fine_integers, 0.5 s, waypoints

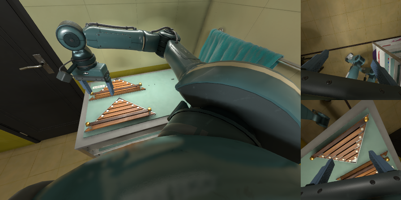R 442 -171 207, 1 0 -100, 83 56 0, 90. L 302 435 237, 1 0 -100, 52 -85 0, 110. Base. Head -51 48. Camera 79 -61 503, 42 -52 -75, -78 -63 0
44243,-17111,20682,14629,27731,7,9024,30191,43525,23734,30244,8485,153,11000,0,0,0,-8909,8423

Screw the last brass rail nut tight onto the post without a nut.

44111,-18201,20596,14646,27739,-79,9024,30203,43531,23747,30226,8409,230,11000,-4,13,-2,-8845,8405
